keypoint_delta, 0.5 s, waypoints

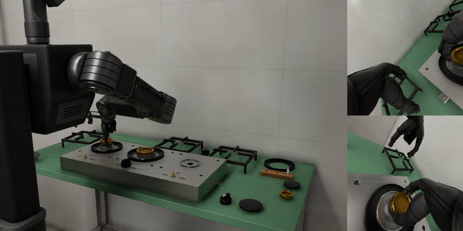R -302 417 1363, -1 100 0, -20 0 98, 51, tips 13 8 104, 20 71 105, 5 72 105, -8 36 47, -18 35 43. L -429 370 1463, 0 100 -1, -60 0 -80, 68, tips 13 1 105, 20 -79 105, 5 -79 105, -8 -34 55, -18 -33 50. Base. Camera 521, 0 22 97, 100 1 0

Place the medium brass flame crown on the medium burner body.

R500510499497501514503500485t501523496i500489499m500488498r500499500l501499501 L501500499495500499502500505t500500500i500499500m500500500r500500500l500500499 B500500500
